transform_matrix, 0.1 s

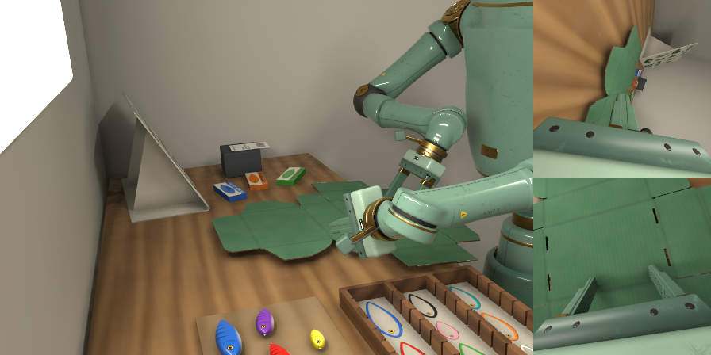R 363 -30 16, 58 -1 -81, -1 -100 1, 90. L 607 211 82, 25 -89 -37, 10 -36 93, 0. Base. Camera 945 1111 466, -22 -93 -28, -97 25 -7
right matrix: 0.811 -0.008 0.585 0.363 -0.002 -1.000 -0.010 -0.030 0.585 0.007 -0.811 0.016; gripper: 0.090
left matrix: 0.964 0.097 0.247 0.607 0.265 -0.360 -0.895 0.211 0.002 0.928 -0.372 0.082; gripper: 0.000
base: 0.000 0.000 0.000

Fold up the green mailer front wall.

right matrix: 0.813 -0.006 0.582 0.365 0.000 -1.000 -0.011 -0.030 0.583 0.009 -0.813 0.007
left matrix: 0.964 0.097 0.247 0.607 0.265 -0.359 -0.895 0.211 0.002 0.928 -0.372 0.082
